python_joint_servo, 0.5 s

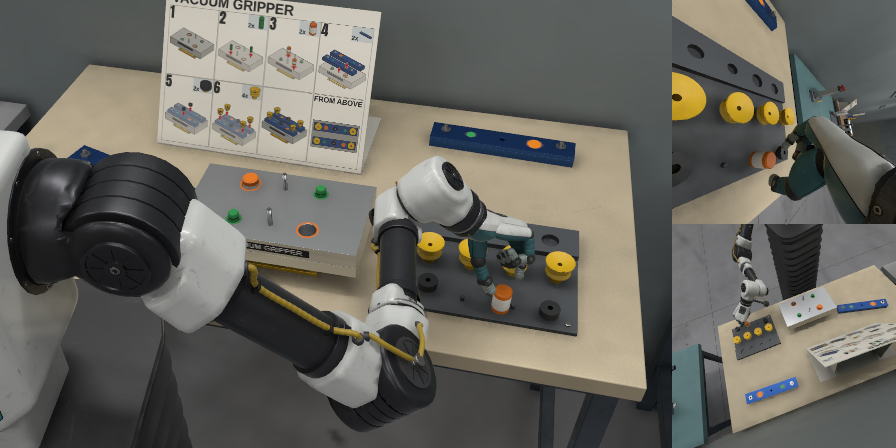R joints 0 42 90 -1 -84 46, 355 -597 75, -33 -25 -91, 62 -79 0, 27, tips 15 18 124, 15 76 126, 6 44 74, -10 40 66, -21 39 59. Torso joints 434. Base. Camera -467 -394 938, 73 5 -68, 6 -100 -1
arm.servo_j([0.003, 0.737, 1.567, -0.017, -1.459, 0.805])
arm.gripper.move(0.027)
arm.move_thumb(0.015, 0.018, 0.124)
arm.move_index(0.015, 0.076, 0.126)
arm.move_middle(0.006, 0.044, 0.074)
arm.move_ring(-0.010, 0.040, 0.066)
arm.move_little(-0.021, 0.039, 0.059)
torso.move(0.434)
base.move(0.000, 0.000, 0.000)

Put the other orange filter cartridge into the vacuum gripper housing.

arm.servo_j([0.007, 0.736, 1.556, -0.017, -1.451, 0.801])
arm.gripper.move(0.026)
arm.move_index(0.015, 0.076, 0.125)
arm.move_middle(0.006, 0.044, 0.073)
